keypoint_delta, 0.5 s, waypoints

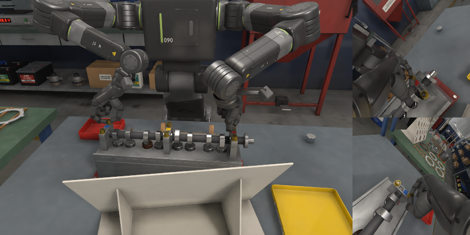R -229 423 699, 0 100 0, -100 0 -9, 2, tips 18 34 106, 19 57 108, 7 44 68, -10 40 60, -21 40 55. L 158 421 650, 0 100 0, -42 0 -91, 2, tips 18 -34 106, 21 -58 108, 6 -44 68, -9 -40 61, -20 -39 54. Base. Camera 582, -1 50 86, 100 2 0

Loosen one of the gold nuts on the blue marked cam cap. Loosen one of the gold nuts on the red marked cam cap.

R498500496484500515516500487t501510495i502489493m500500496r500501497l500501497 L500500496521500506481500493t501491496i500511494m500500496r500499496l500499498 B500500500
